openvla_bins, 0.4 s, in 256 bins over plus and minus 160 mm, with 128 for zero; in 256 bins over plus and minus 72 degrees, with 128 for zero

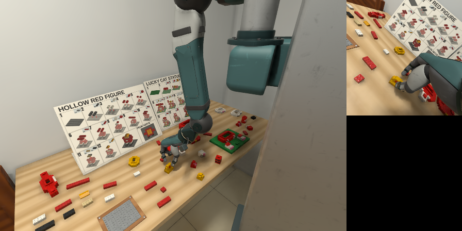R -17 187 679, -5 92 38, -79 -27 55, 14, tips 15 27 125, 15 68 126, 6 43 74. Base. Camera 533, -3 -88 -47

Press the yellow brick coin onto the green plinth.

127 142 134 128 128 128 22 128 131 128 129 124 128 128 128 128 128 128 128
